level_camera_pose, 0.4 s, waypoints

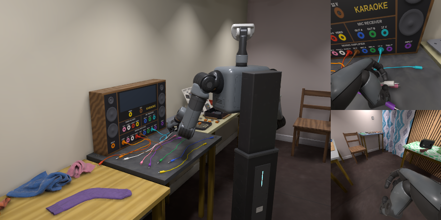R 644 495 1986, -11 84 53, 99 13 0, 10, tips 18 27 108, 26 65 109, 6 44 75, -13 40 67. L 61 648 1895, 22 89 41, 96 -12 -24, 0, tips 16 -33 108, 25 -55 109, 6 -45 64, -14 -43 57. Base. Camera 702, 0 25 97, 100 1 0
R661624747489584553599513500010t500500500i500500500m500500500r500500500 L515662724522589541596488476000t500500500i500500500m500500500r500500500 B500500500

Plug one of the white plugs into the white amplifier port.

Ri500501500 L525653706511588547599484506000t503488495i499511493
